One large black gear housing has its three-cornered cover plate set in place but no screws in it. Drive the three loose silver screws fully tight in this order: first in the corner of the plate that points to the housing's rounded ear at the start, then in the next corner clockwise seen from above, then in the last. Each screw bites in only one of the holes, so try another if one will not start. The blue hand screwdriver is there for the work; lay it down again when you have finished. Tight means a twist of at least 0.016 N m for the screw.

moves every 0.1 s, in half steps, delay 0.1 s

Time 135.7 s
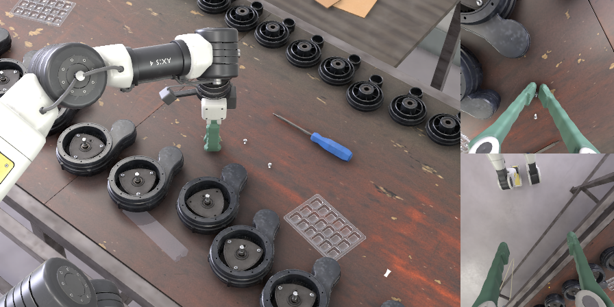C550 R469761354500600500489500599124e473679282 L502806516500600500505500600007e443711469

L505502510500582498500
L505500510500582498500
L505498510500584500500
L507500510502584500500
L507502510502582498500
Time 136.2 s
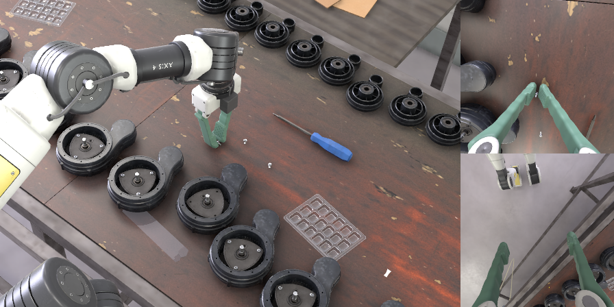C550 R468761354500600500489500599124e473679282 L503806519499600500575501566007e446709466

L507500510500582498500
L505498510500584500500
L505500510500584500500
L505502510500582498500
L507500512500582498500
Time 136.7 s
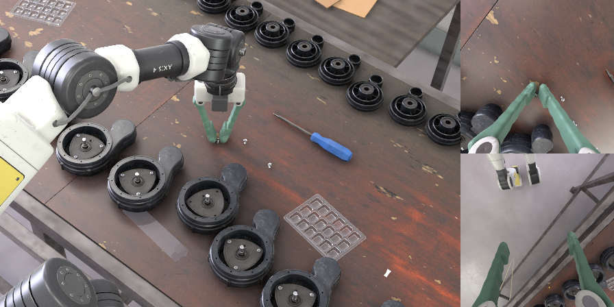C550 R469761354500600500489500599124e473679282 L505806521499600500600501491007e447708465

L507498510500582498500
L505500510502582498500
L505500510502582498500
L505500512500582500500
L505500512500582500500
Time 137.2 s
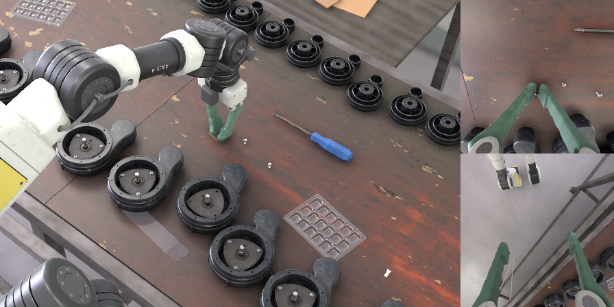C550 R468761354500600500489500599124e473679282 L506805524500600500557500418006e449709464

L505502510500584498500
L507500510500584498500
L505498510500582500500
L505500510500576500500
L502502506500546500500
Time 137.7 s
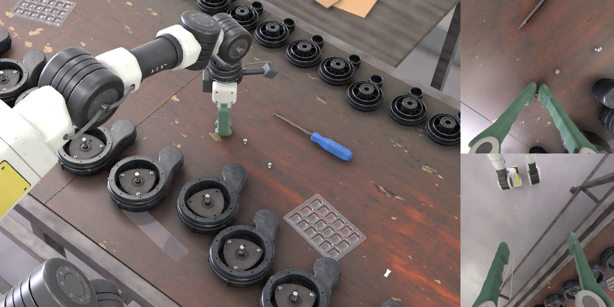C550 R469761354500600500489500599124e473679282 L508805527500600500482500402006e449715466

L500500502500516498500
hold
hold
L502498502495498484500
L502496502492498468500
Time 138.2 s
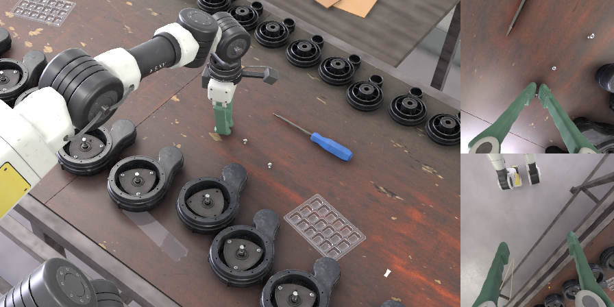C550 R469761354500600500489500599124e473679282 L508805527502600500475500403006e449715466

L498494500490500462500
L498492498490500462500
L500494500490500462500
L500496502490500462500
L498496502490500462500
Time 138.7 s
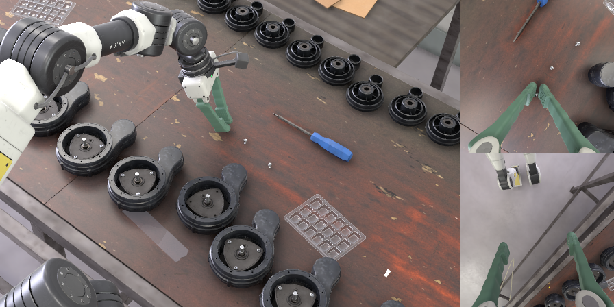C550 R469761354500600500489500599124e473679282 L508804527540591490475500403006e431704475

L498496500490500462500
L498496500490500464500
L496496502490500464500e442532535
L496498502490500462500
L496498500490500462500
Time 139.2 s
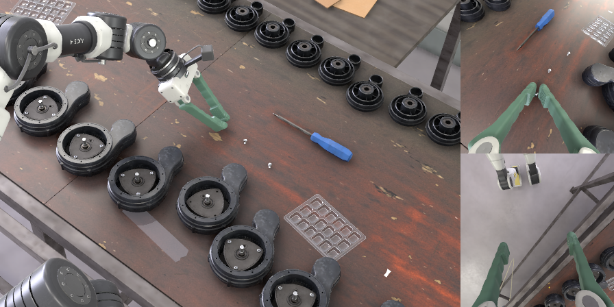C550 R469761354500600500489500599124e473679282 L507803527566574483475500403006e417708483

L496496500490500462500
L496498500490500462500
L496500502492500466500
L496498502492500470500
L496498502493500474500
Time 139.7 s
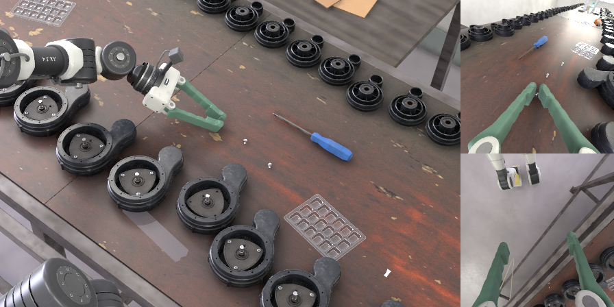C550 R468761354500600500489500599124e473679282 L506802527586546478475500403006e402725491

L496498502495500480500
L496498500497500486500
L498498500497500490500
L498498500497500490500
L498500502497500490500
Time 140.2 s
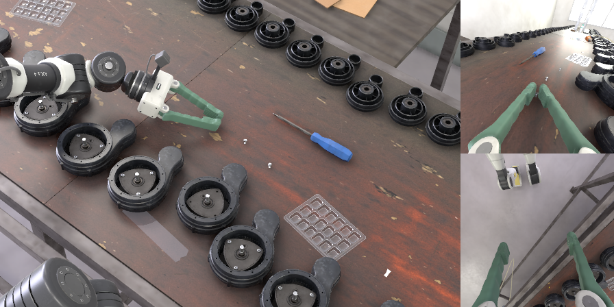C550 R468761354500600500489500599124e473679282 L506801528592532476475500403006e396737492

L498498502497500488500
L496504498497500490500
L502514508498500502500
R503502514
hold
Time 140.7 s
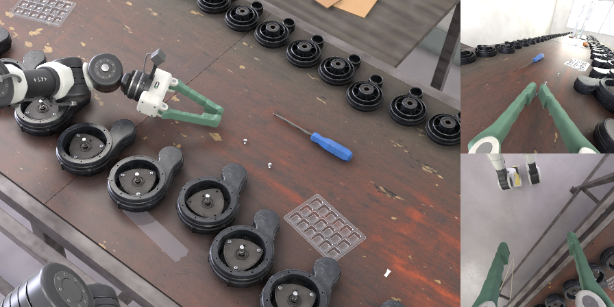C550 R468761354500600500489500599124e473679282 L507798528594526476475502403006e396742492

hold
hold
L502504504500500500500
L504496504
L504490504
L504484502
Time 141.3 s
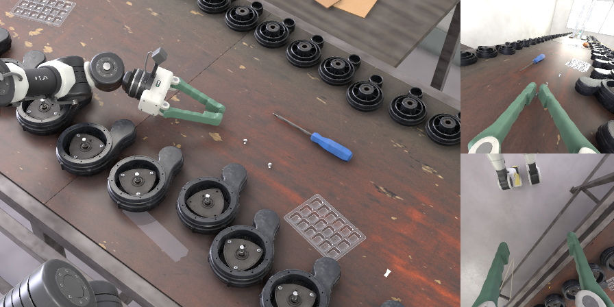C550 R468761355500600500489500599124e473679282 L507798529594526476475502403006e396740492

hold
hold
hold
hold
L510502499500496502500
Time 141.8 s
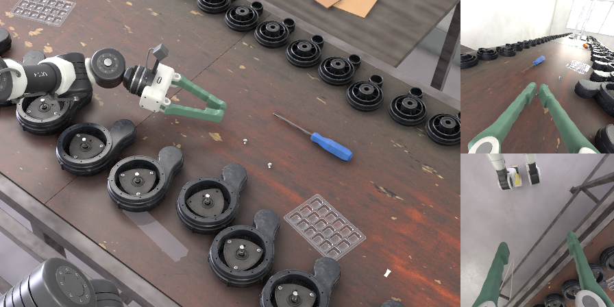C550 R468761354500600500489500599124e473678282 L508796529594526476475502403006e395739492

L518504497498492506500
L522506497498490508500
L520510501500490508500
L512514501500492504497
L502518502
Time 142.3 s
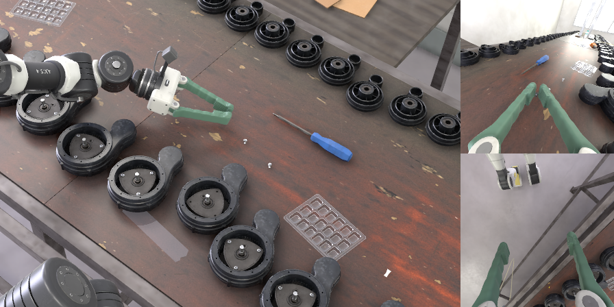C550 R468761354500600500489500599124e473678282 L512797529594530482481500402006e396734492

L498522502
L500520502
L502512500
hold
hold
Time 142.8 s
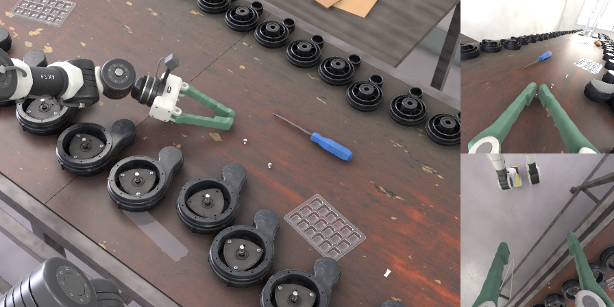C550 R468761354500600500489500599124e473678282 L512802529594531484483500401005e398736492

L498500500
hold
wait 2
L500504500
L500506500500500498500
L500506500
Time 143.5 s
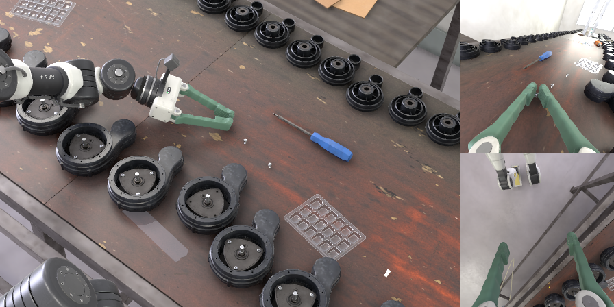C550 R468761354500600500489500599124e473678282 L512802529594531484483500401005e398737492

L500506500500500498500
hold
L500506500500500500509
hold
hold
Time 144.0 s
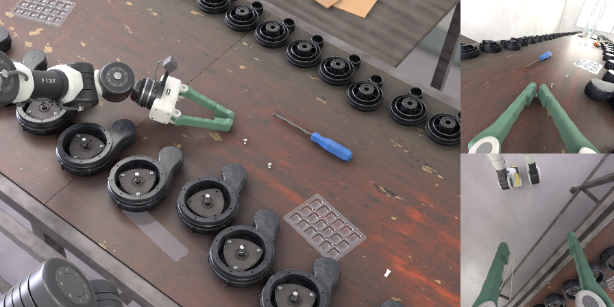C550 R468761354500600500489500599124e473678282 L512803529594529484483500401005e399738492

hold
hold
hold
hold
hold
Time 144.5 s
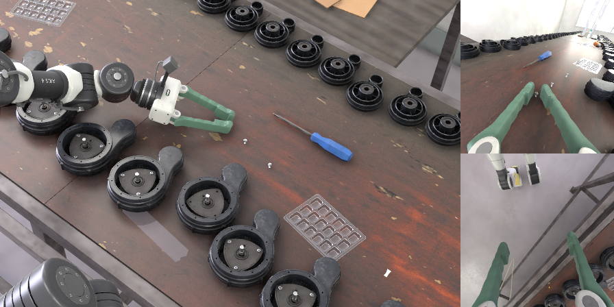C550 R468761354500600500489500599124e473679282 L512803528594529484483500401014e399738492

hold
hold
hold
L500496502
L500488502
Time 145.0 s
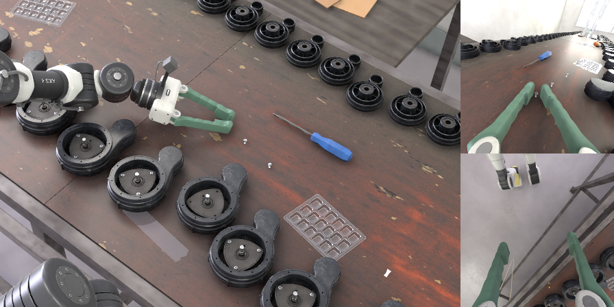C550 R468761354500600500489500599124e473679282 L512803529594529484483500401015e398738492

L502474500
L502466498498500502500e496472500
L502478496494498508500e510460499
Re498498500 L502494498491496517500e518452495
L500502498487494523500
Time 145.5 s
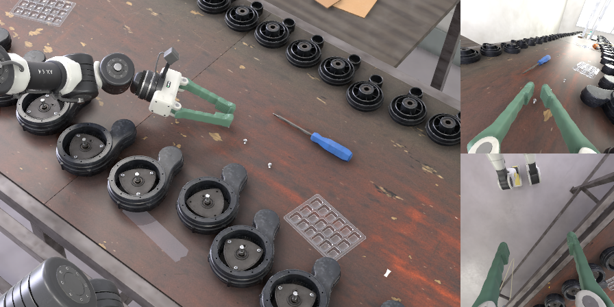C550 R468761354500600500489500599124e473678282 L512797528593533484484497401015e399729492

L500502500487494523500
L500502498485492525500
L500506498480486537500
L500504498477480549500
L498504496475474553500
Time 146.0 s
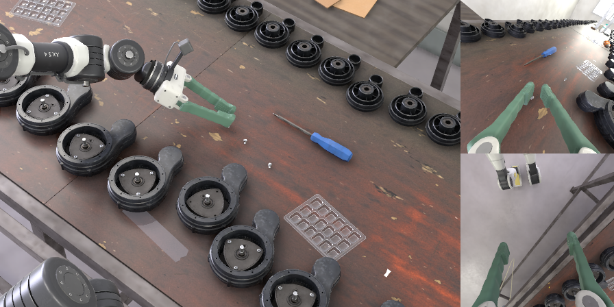C550 R468761354500600500489500599124e473678282 L512798528584552485495480402015e403718489

L498502496477470553500
L496504498481468553500
L496504498483466553500
L498504496487464551500
L498502496491462551500
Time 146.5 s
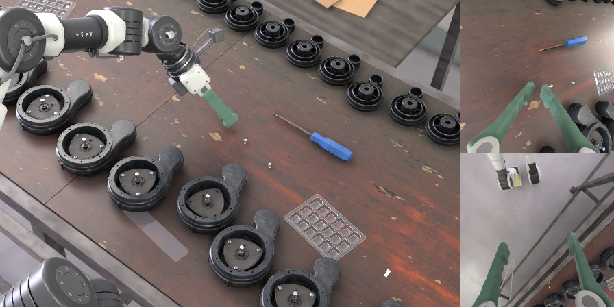C550 R468761354500600500489500599124e473678282 L511799528549586491541468414015e424701478

L496502498493460550500
L496502498497460548500
L496502498500460546500
L496502498502462542500
L500508498503476528500
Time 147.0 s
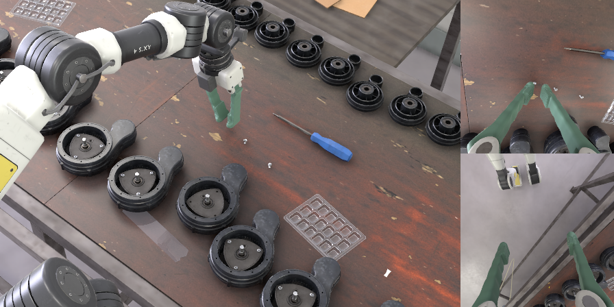C550 R468761354500600500489500599124e473678282 L510799527508600499579493439015e447711466

L500514498
L498510500
hold
hold
hold
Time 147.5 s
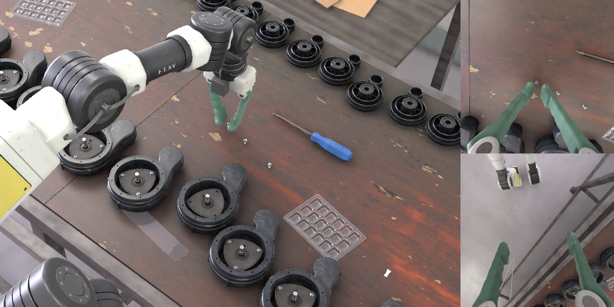C550 R468761354500600500489500599124e473678282 L509801527500600500583500445015e450714464

L500502502
hold
L498504502
L498512504
L498520504
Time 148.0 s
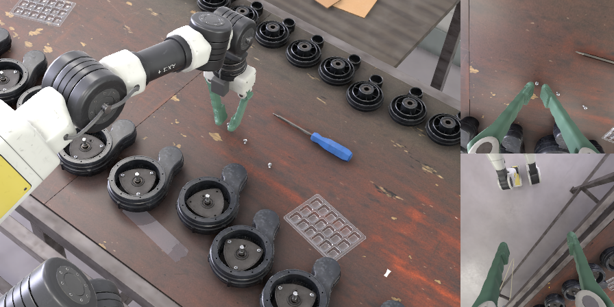C550 R468761354500600500489500599124e473678282 L509802527500600500583500445015e450715465

L498520502
L498514500
L500506500
hold
L500502500
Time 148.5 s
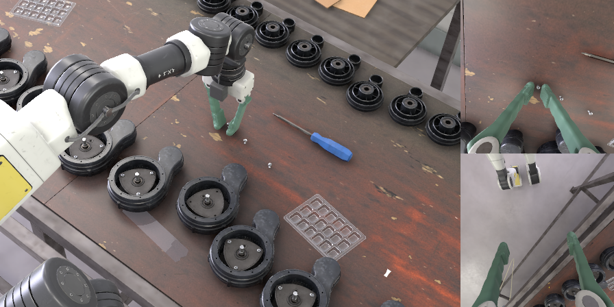C550 R468761354500600500489500599124e473678282 L509806528500600500583500445015e450717465

L500502500
hold
hold
L502498500
L502496498
hold
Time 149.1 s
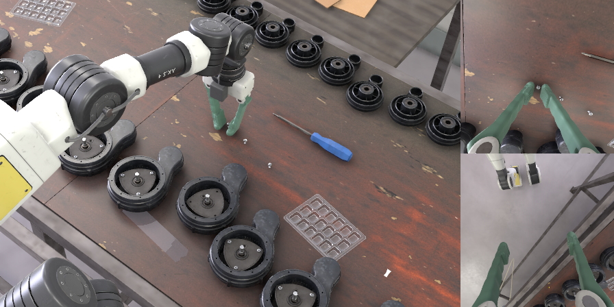C550 R468761354500600500489500599124e473678282 L509806528500600500583500445015e450717465

L500502500
hold
hold
hold
L500498500
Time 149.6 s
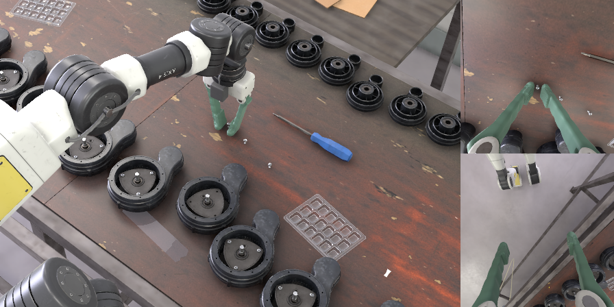C550 R468761354500600500489500599124e473678282 L509806528500600500583500445015e450717465

L500496500
L500498500
L500502500
hold
hold
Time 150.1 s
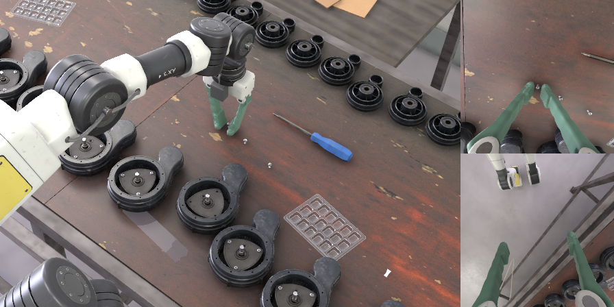C550 R468761354500600500489500599124e473678282 L509806528500600500583500445015e450717465

hold
L500500500500500500495
hold
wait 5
L500500500500500500503
L500500500500500500503
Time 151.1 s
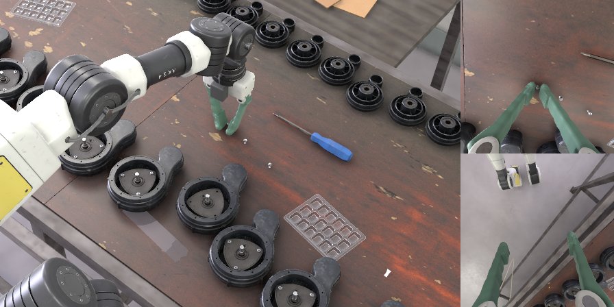C550 R468761354500600500489500599124e473678282 L509806528500600500583500445010e450717465

L500500500500500500503
L500500500500500500495
hold
hold
hold
hold
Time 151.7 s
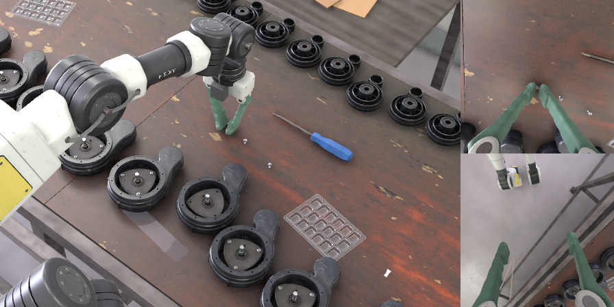C550 R468761354500600500489500599124e473678282 L509806528500600500583500445007e450717465

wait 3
L500480500
L500458496
L497434474
L494426454
L493444440
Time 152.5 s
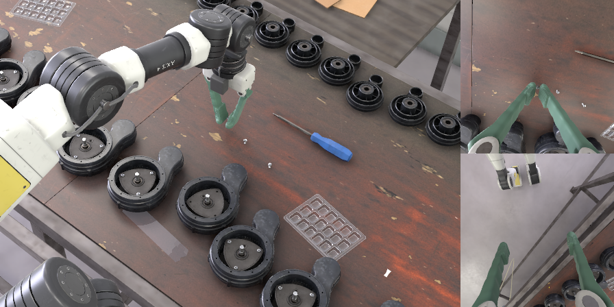C550 R469761355500600500489500599124e473678282 L509795524500600500583500445007e448703462

L493474434e485436477
L492488430498500502500e477450485
L489492412e471448489
L487492397e465444488
L484490389e464450492
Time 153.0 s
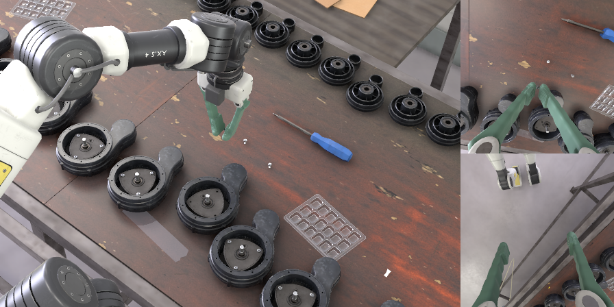C550 R469761355500600500489500599124e472678282 L507789506501600500583500445007e443689458

L486496393e464468504
L489510406e471492518
L490524426e481510523
L496516460e493512514
L499506486
